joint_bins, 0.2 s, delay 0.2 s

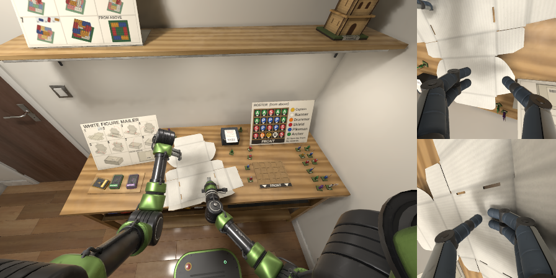R joints -37 -13 95 -71 -37 -100, 484 -49 21, 53 0 -85, -85 -1 -53, 9, tips 0 -16 146, 12 10 145, -12 10 145. L joints -9 20 88 -26 -99 -87, 624 146 137, 18 -28 -94, 10 96 -26, 55, tips 0 37 146, 12 -35 147, -12 -35 147. Torso joints 712. Base. Head -5 50. Camera 108 -8 894, 64 -6 -76, -10 -100 0

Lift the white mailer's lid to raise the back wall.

128 128 128 128 128 128 41 128 128 128 128 130 129 128 129 128 133 148 89 146 159 131 111 128 128 128 128 128 128 128 128 128 128 128 128 128 128 128
